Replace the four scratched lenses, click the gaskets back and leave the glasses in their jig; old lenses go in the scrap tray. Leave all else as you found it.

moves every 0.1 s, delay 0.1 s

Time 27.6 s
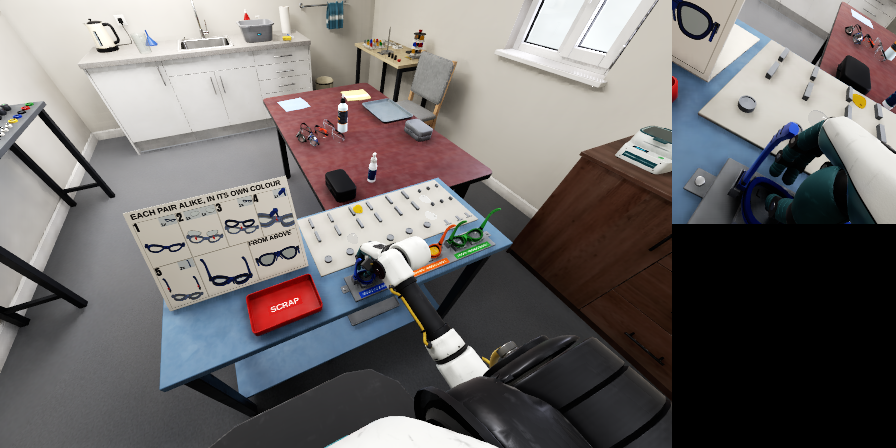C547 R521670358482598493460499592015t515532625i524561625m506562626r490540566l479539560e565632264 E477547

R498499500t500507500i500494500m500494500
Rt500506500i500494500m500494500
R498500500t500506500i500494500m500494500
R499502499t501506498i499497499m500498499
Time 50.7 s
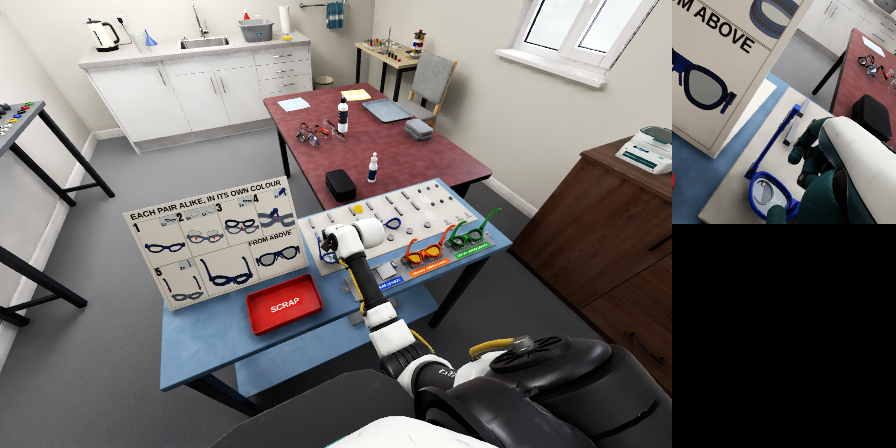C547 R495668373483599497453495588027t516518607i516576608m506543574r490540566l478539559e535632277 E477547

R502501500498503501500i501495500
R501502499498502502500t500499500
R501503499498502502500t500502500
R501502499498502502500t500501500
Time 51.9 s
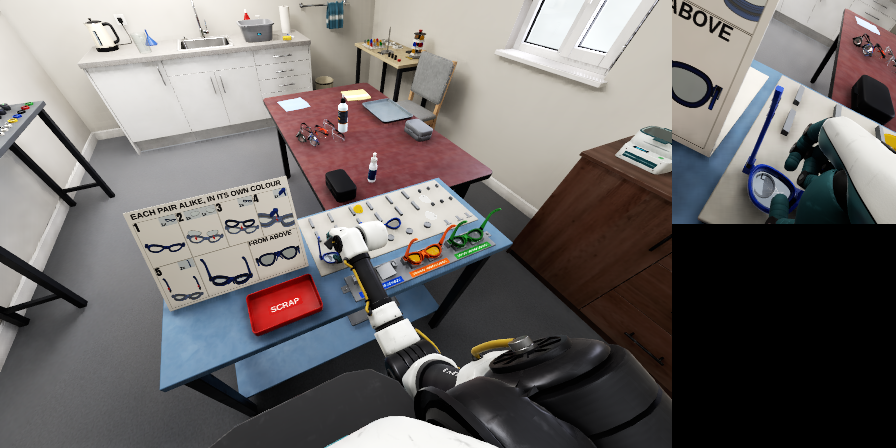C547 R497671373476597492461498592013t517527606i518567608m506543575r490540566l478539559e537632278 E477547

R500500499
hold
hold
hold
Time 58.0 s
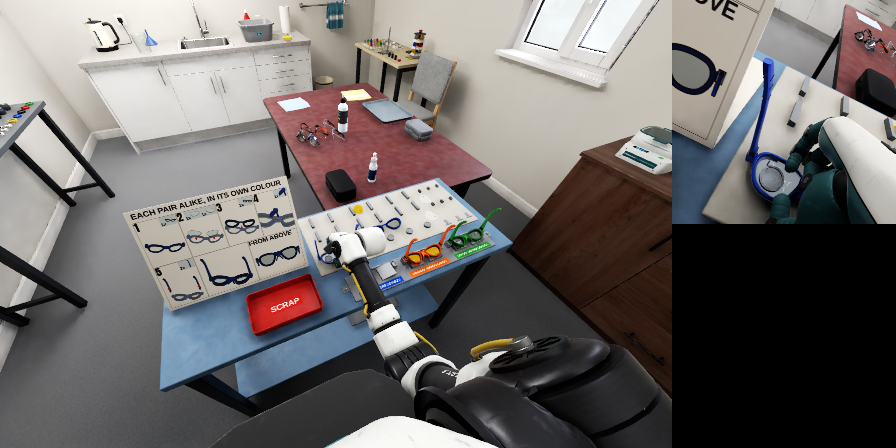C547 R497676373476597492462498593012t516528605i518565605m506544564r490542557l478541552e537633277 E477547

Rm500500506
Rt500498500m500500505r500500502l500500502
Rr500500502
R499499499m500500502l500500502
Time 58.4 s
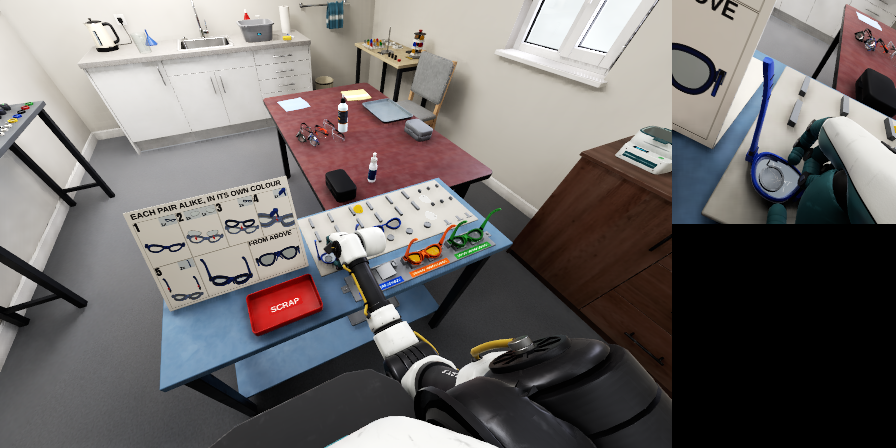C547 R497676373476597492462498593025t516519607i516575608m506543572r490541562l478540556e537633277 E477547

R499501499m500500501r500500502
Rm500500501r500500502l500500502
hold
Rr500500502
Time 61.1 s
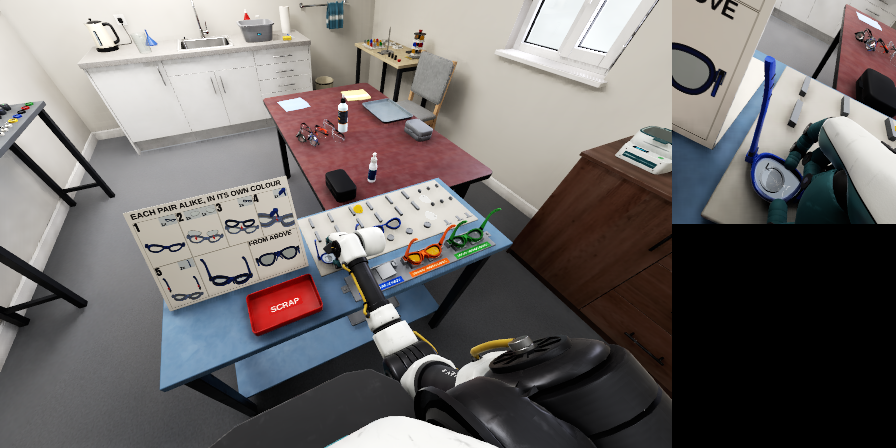C547 R496676373476597492462498593018t517523607i518569609m506544564r490541558l479541553e536633277 E477547

R500486499r500501499
R502482494
R504478483
R503478474
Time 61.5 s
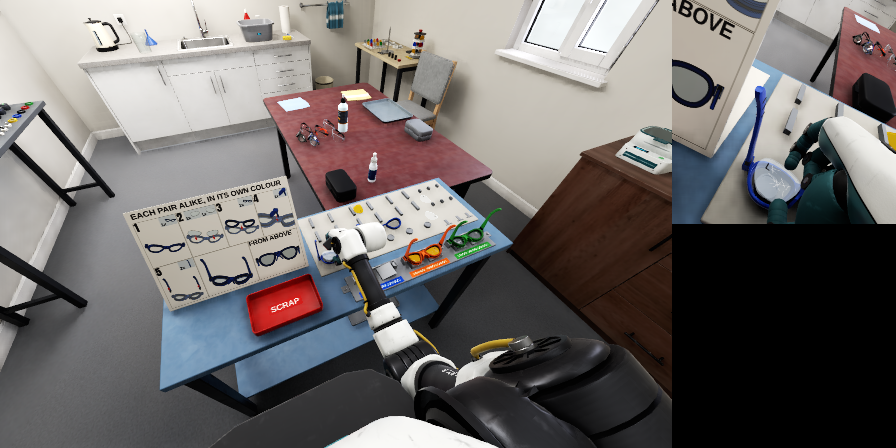C547 R497671372476597492462498593018t517523607i518569609m506544564r490542558l479541552e537632277 E477547

R502480472
R501484477
R500490487
hold
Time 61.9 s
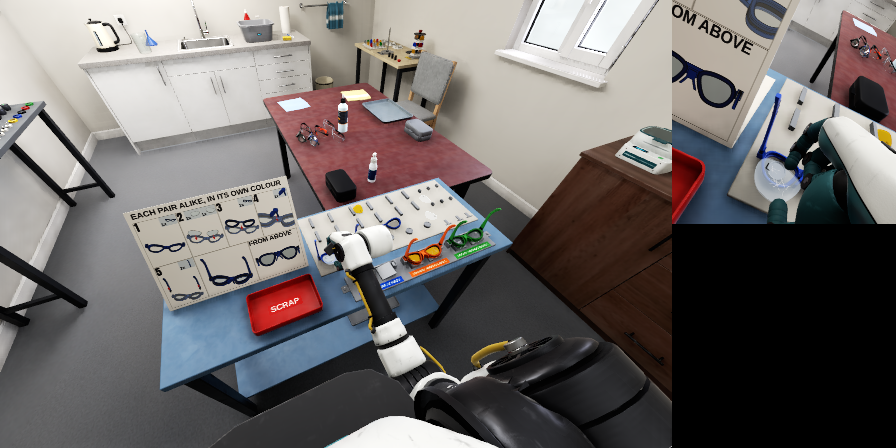C547 R498664363476597492462498593018t517523607i518569609m506544564r490542557l479541552e538635270 E477547

hold
hold
hold
R500499499
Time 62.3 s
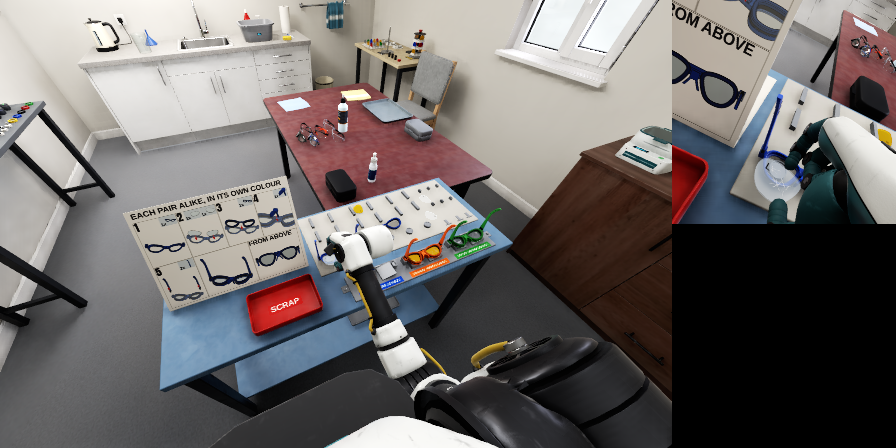C547 R498664363476597492462498593018t517523607i518569609m506544564r490542557l479541552e538635269 E477547

R501499500 B500501501
R503499501 B499502502
R504498502 B499503502
R506498502500501500500 B499504503
R508498503 B499506504
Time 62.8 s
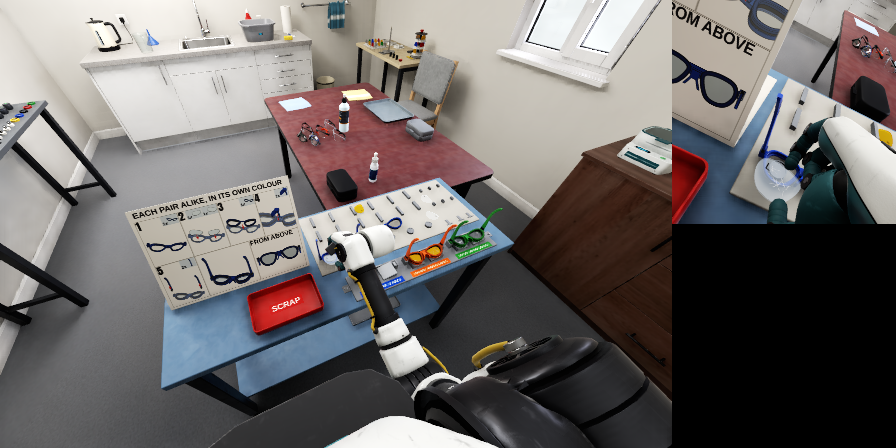C547 R499664363476597492462498592018t517523607i518569609m506544564r490542557l479541552e540635270 E477547

R509499503500501500500 B498507504
R511499504500501500500 B498508505
R512499504 B497508506
R514499505500502500500 B497509507
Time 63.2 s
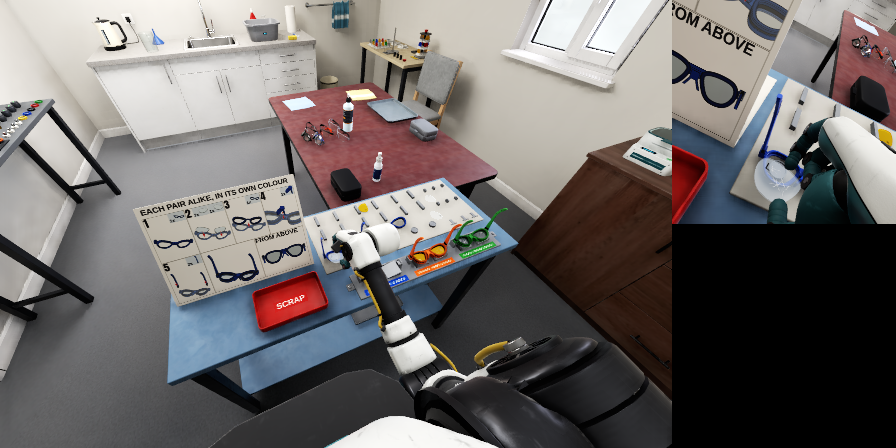C547 R502664365476597492463498593018t517523607i518569609m506544564r490542557l479541552e543634271 E477547

R516499506 B497511507
R517498506500502500500 B497511508
R517498507 B497512509
R519499507500502500500 B496513509
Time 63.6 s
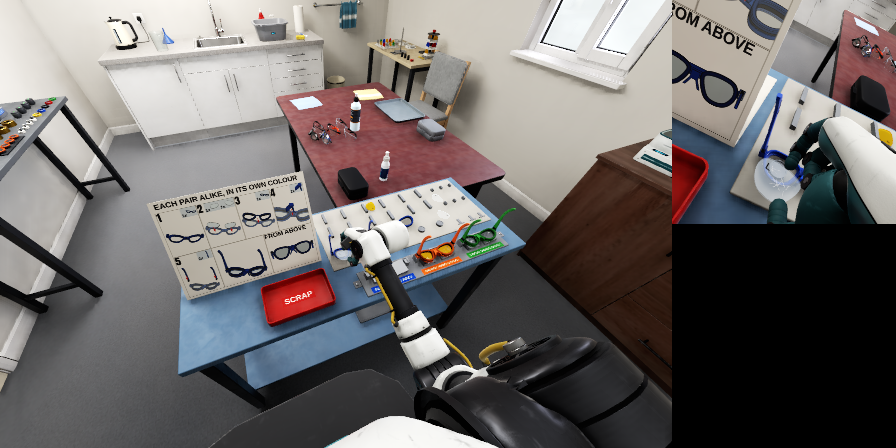C547 R508664367476597492465499594018t517523607i518569609m506544564r490542557l479541552e550633273 E477547

R521499508501502500500 B496514509
R521498507501502500500 B496514510
R522498507500502500500 B496514511
R523498508500503500500 B496515511
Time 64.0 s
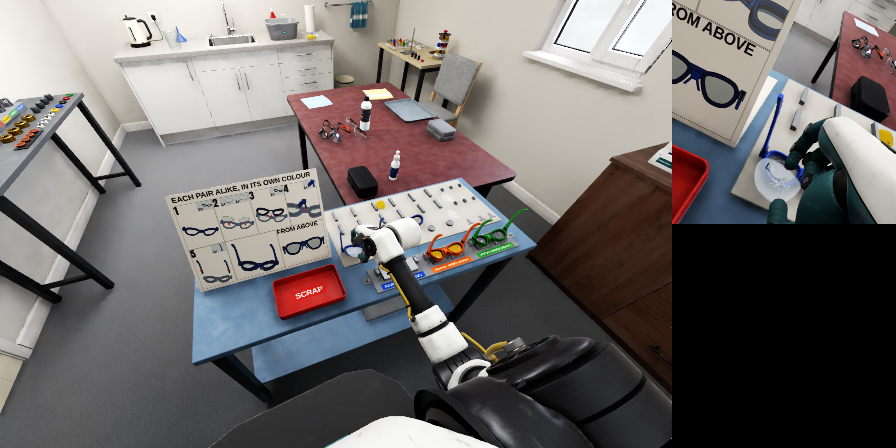C547 R517664371475597494468498595018t517523607i518569609m506544564r490542557l479541552e559631275 E477547

R525499508500503500500 B496516511
R525499508500502500500 B495516511
R525499508500502500500 B495516511
R525498507500503500500 B495516511
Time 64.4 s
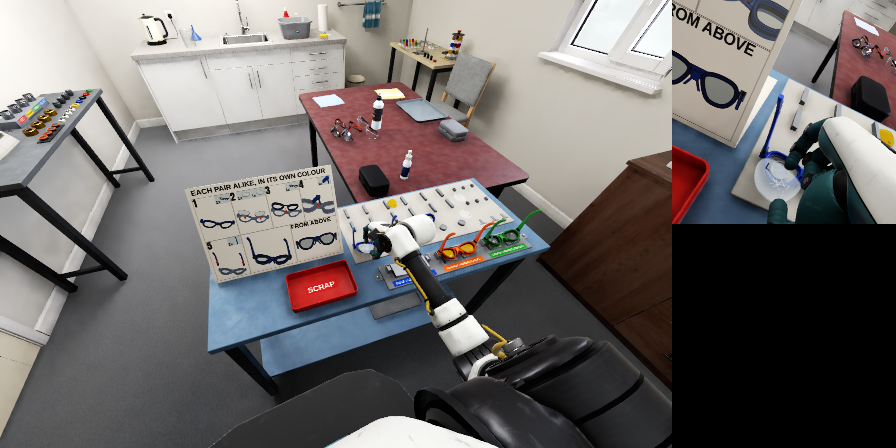C547 R526664374475597494471498596018t517523607i518569609m506544564r490542557l479541552e568627277 E477547

R527498507 B495517512
R526498507501502499500 B495517512
R526498507501503499500 B495517512
R526499507500503500500 B495517512
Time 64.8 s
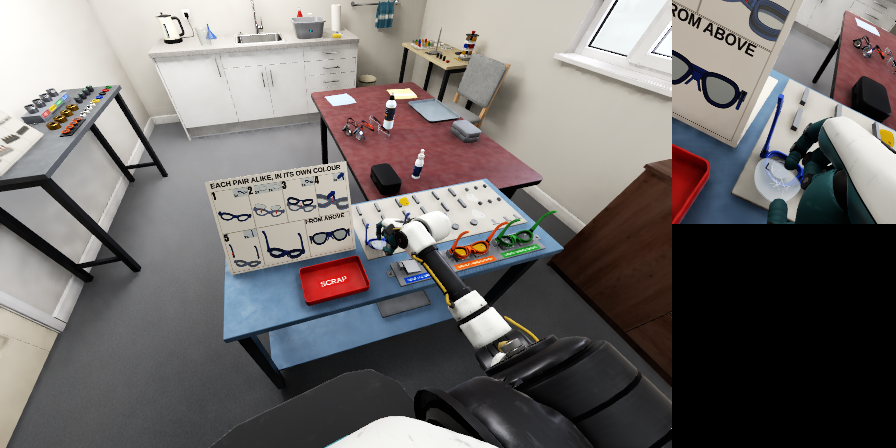C547 R536664378475597495474498596018t517523607i518569609m506544564r490542557l479541552e576622279 E477547

R526498507500503500500 B496517512
R526499507 B496516512
R525499506500502500500 B495516511
R525499506500502500500 B495516511
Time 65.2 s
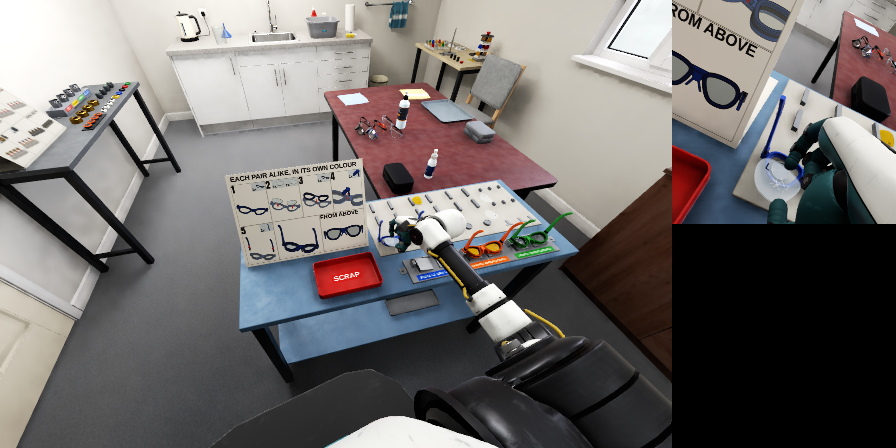C547 R548664381475597496478498597018t517523607i518569609m506544564r490542557l479541552e585617281 E477547

R524498505500503500500 B496515511
R522498504 B496514510
R522499504500502500500 B496514509
R522499504500502500500 B496514509
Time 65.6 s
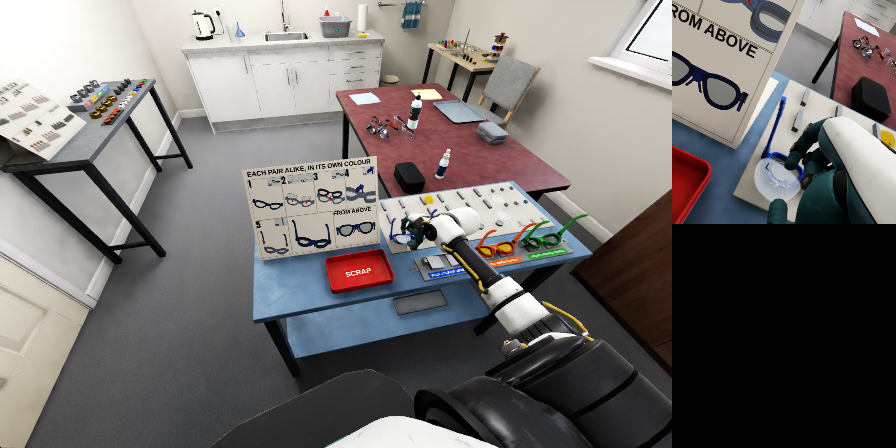C547 R558664384474597497481498598018t517523607i518569609m506544564r490542557l479541552e590612282 E477547

R520498504500502500500 B496513509
R519498503500502499500 B496512509
R518498503500502499500 B497511508
R516498502500502500500 B497510507
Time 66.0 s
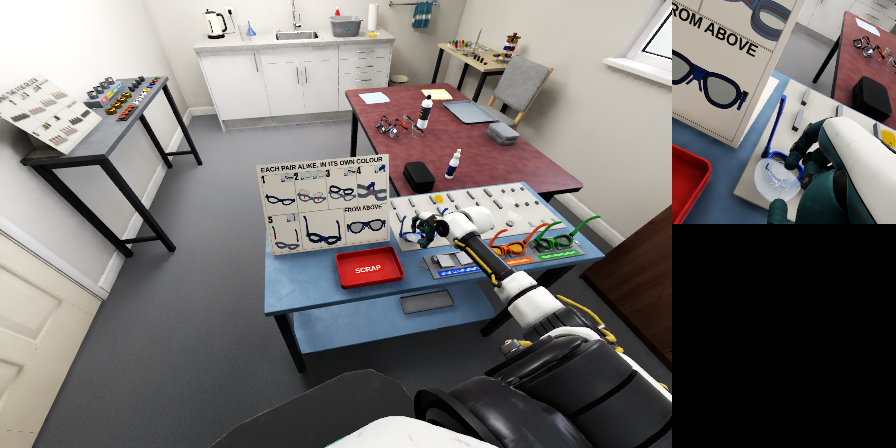C547 R567664385475597497484498599018t517523607i518569609m506544564r490542557l479541552e594608283 E477547

R514498503 B497509507
R513498502500501500500 B498508506
R511498502 B498508505
R510499502500501499500 B498507504
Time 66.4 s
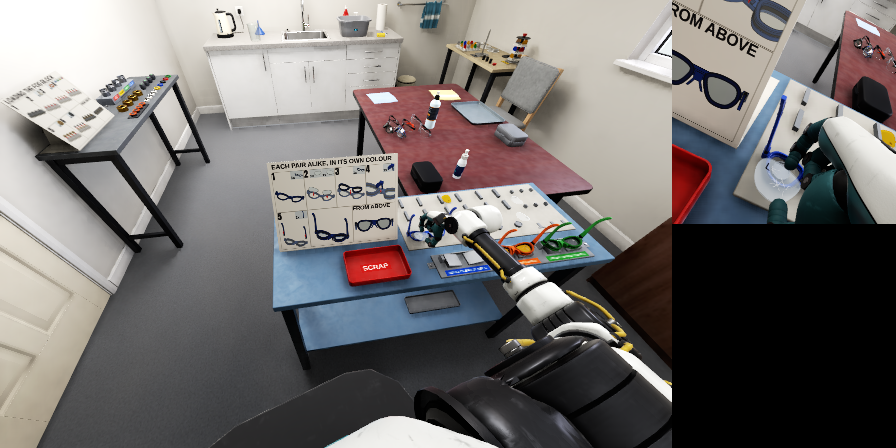C547 R573664387474597498485498599018t517523607i518569609m506544564r490542557l479541552e595605284 E477547

R507498501 B498505504
R506498500500501500500 B499504503
R505499500 B499503503
R503499500 B500502502
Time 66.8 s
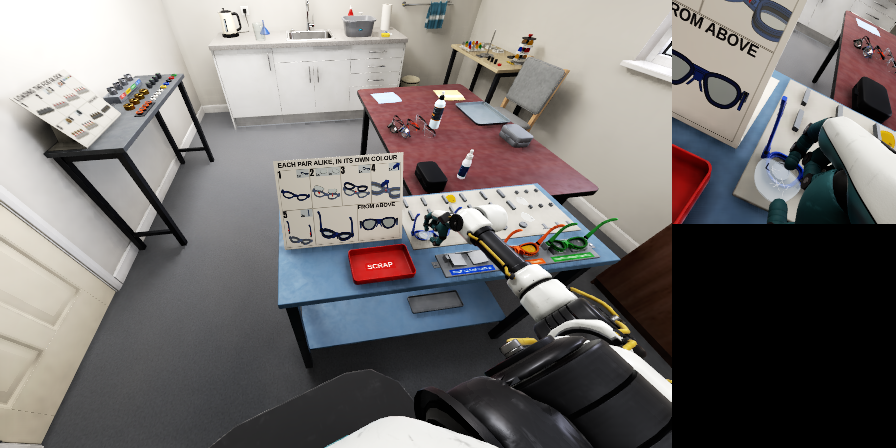C547 R577664388475597498486499599018t517523607i518569609m506544564r490542557l479541552e596604285 E477547

hold
hold
Rt500502499i500494497
hold
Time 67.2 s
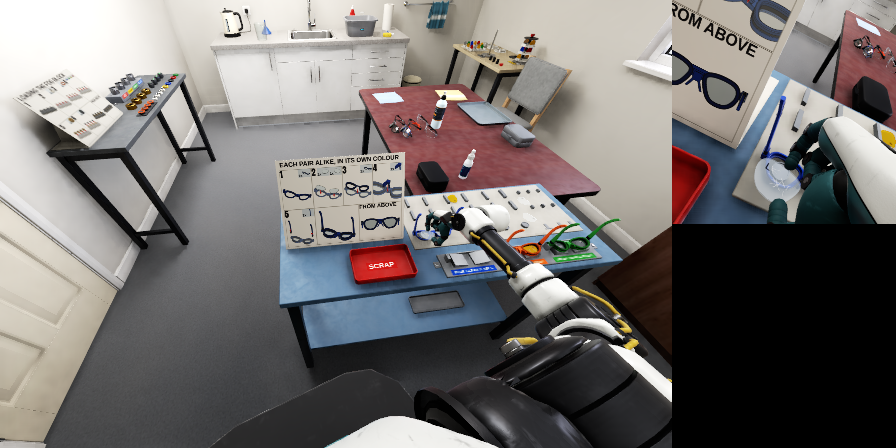C547 R578664388474597498487499599018t517523607i518569609m506544564r490542557l479541552e597604285 E477547

hold
R500498492500504500500
R501498484500508500500
R501498476500512500500
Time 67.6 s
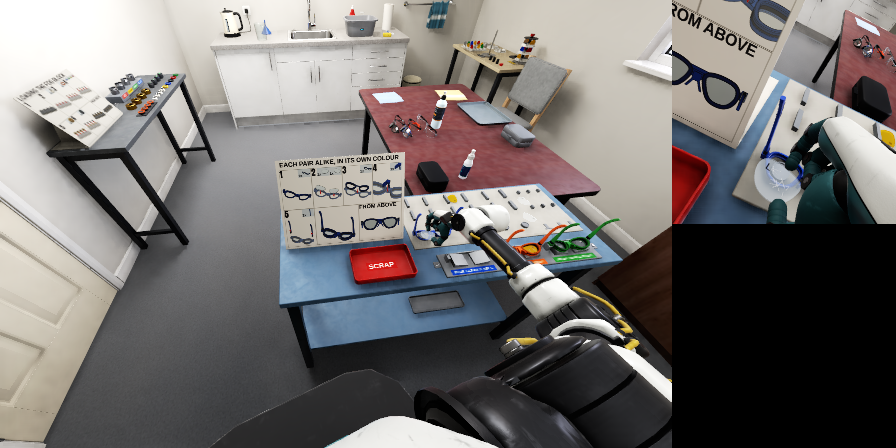C547 R578664387474597498489499599019t517523607i517568608m506544564r490542557l479541552e597603284 E477547

R498498472500515500500
R490498473500517500500
R481499479500518500500
R473501486500519500500
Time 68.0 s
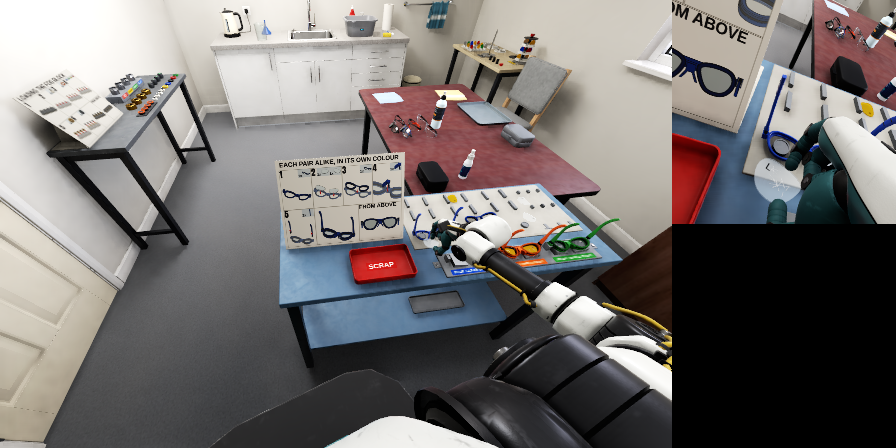C547 R577664378475597503508498600019t517523607i517568608m506544564r490542557l479541552e605599274 E477547

R468502492500519500500
R465503495500519500500
R464503496500519500500
R464503496500518500500
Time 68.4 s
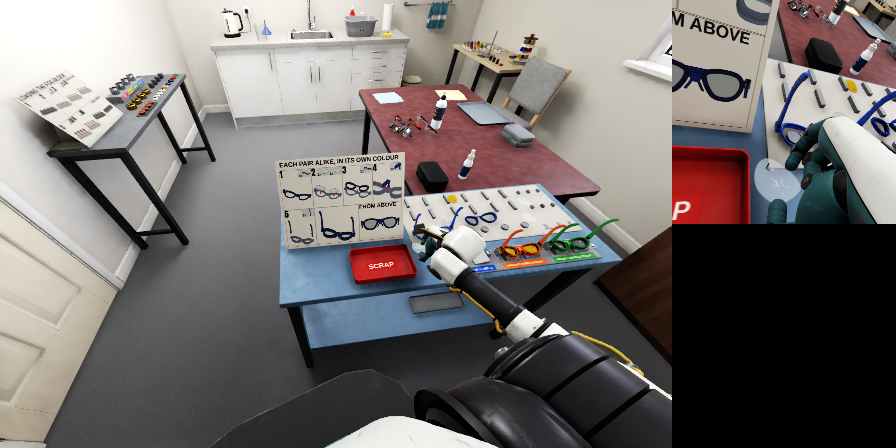C547 R568665374476597509530498595019t517523607i517568608m506544564r490542557l479541552e595613268 E477547

R464502495500518500500
R464503495500518500500
R464503495500518500500
R468503496500516499500
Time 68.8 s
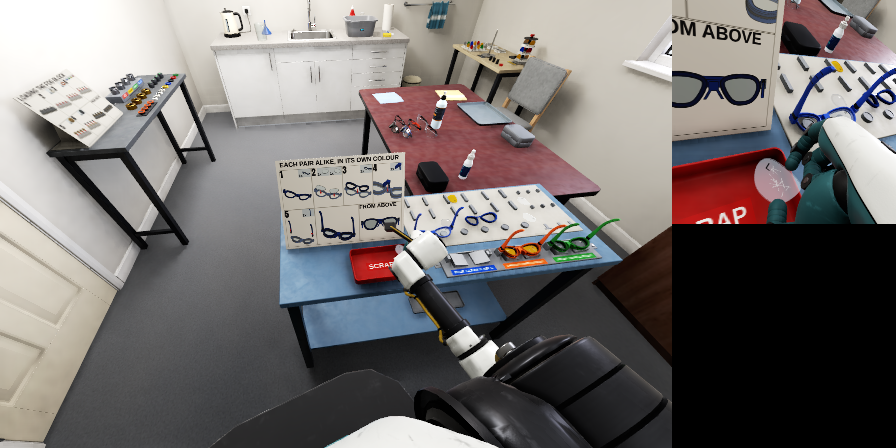C547 R552666372480597516557498582019t517523607i517568608m506544564r490542557l479541552e571629266 E477547

R475502496500514499500
R483504498500511500500
R491507499499508500500
R497505500
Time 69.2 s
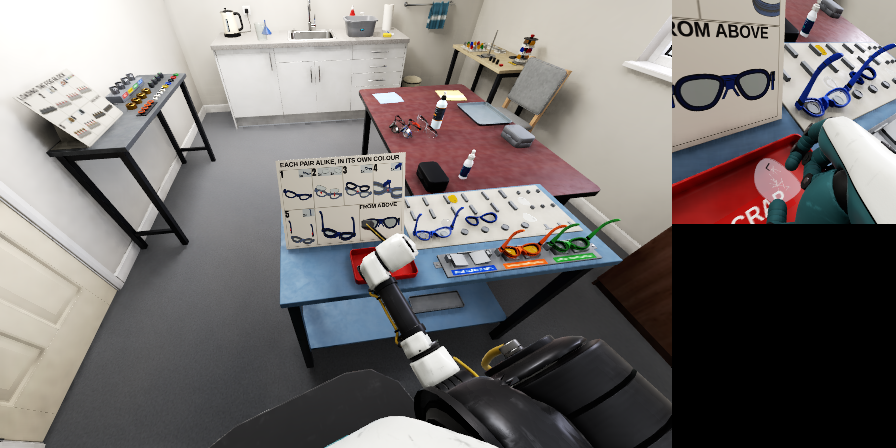C547 R543668370483597520571498571019t517523607i517568608m506544564r490542557l479541552e552635266 E477547

R499501499500501500500
hold
hold
R499499500
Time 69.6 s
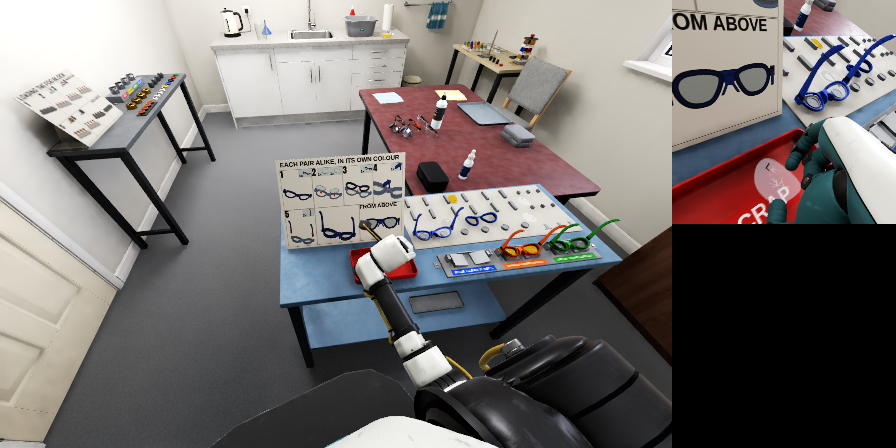C547 R542670370484597520574498567019t517523607i517568608m506544564r490542557l479541552e550635266 E477547

R499499500
R501503501
R503511502500501500500
R504518502
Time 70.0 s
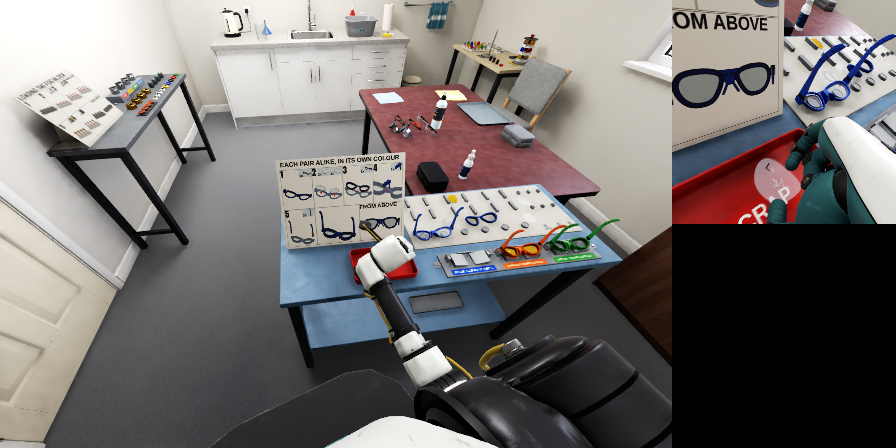C547 R542671371484597520574498567019t517523607i517568608m506544564r490542557l479541552e550635266 E477547

R502519501
R501514500
R499506499
R499501499
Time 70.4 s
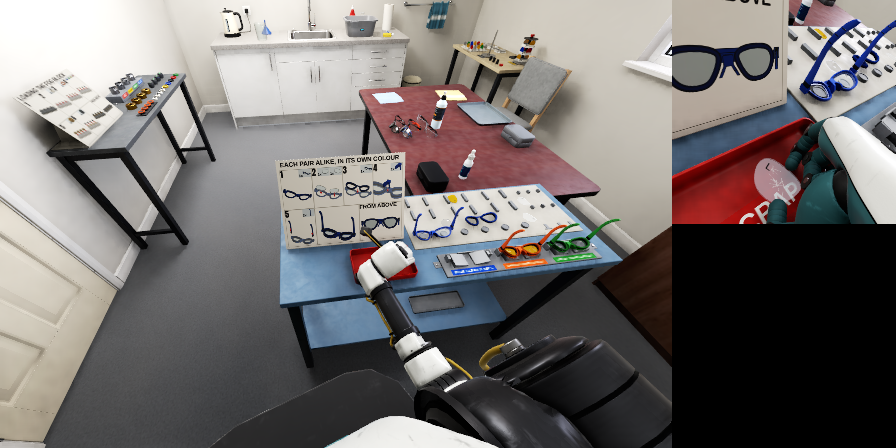C547 R543678371484597520575498566019t517523607i517568608m506544564r490542557l479541552e550635266 E477547

hold
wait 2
R499501500
R499502500
R499503499
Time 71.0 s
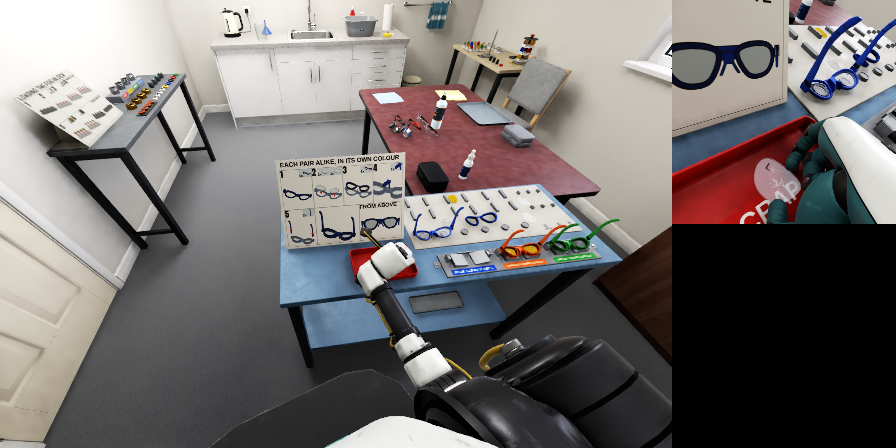C547 R543678371484597520575498566019t517523607i517568608m506544564r490542557l479541552e550635266 E477547

R499502499
hold
hold
Rt499502499i501496499
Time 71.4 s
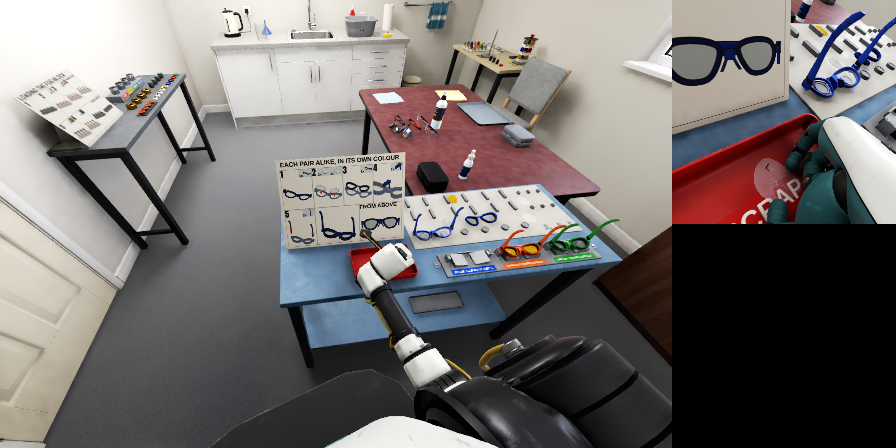C547 R543679371484597520575498566019t517523607i517568608m506544564r490542557l479541552e550635266 E477547

Rt499501500i500498500
Rt500499500i500501500
Rt500496500i500503500
Rt499494501i499506500
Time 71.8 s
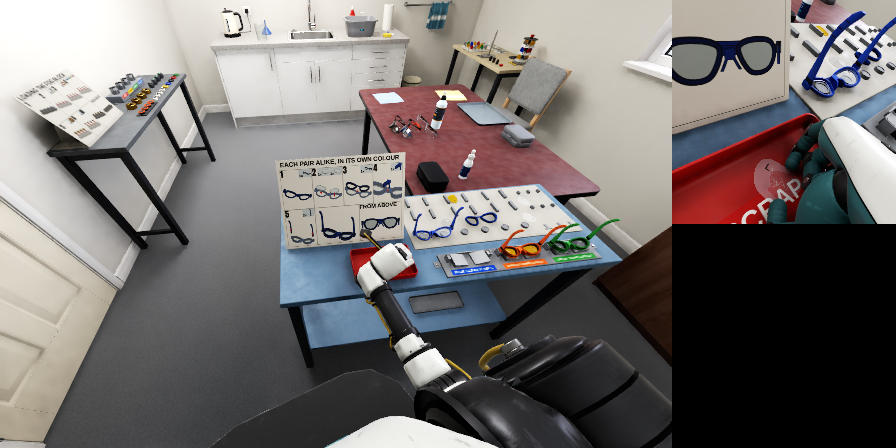C547 R543679371484597520575499566019t517523607i517569608m506544564r490542557l479541552e550635266 E477547

Rt497493500i499506499m500499504r500499504l500499502
Rm500499507
Rm500499507l500499505
Rt500497500m500500505r500500502l500499504
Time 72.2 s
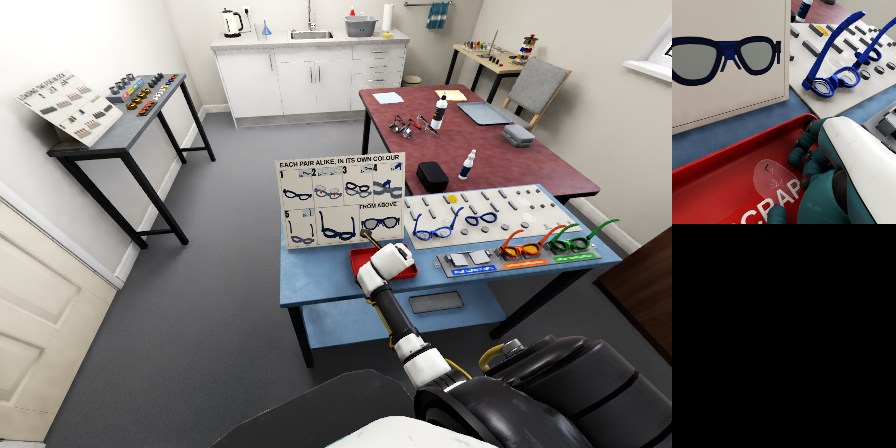C547 R543679371484597520575499566027t516518607i516575608m506543568r490541560l479540554e550635266 E477547

Rm500500503r500500502l500499504
Rr500500502l500500502
Rm500500501r500500502l500500502
Rt500498499r500500502
Rt500499499
R499496499m500500501r500500502
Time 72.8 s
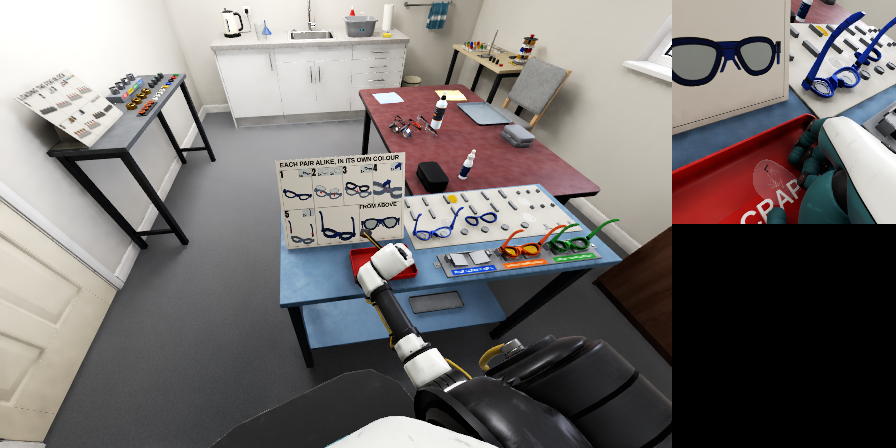C547 R543679371484597520575499566028t516516607i516575607m506543574r490541565l478539560e550635266 E477547

R499489499r500499501
R499482500t501501499
R499478500t501502500
R500475500500498499500
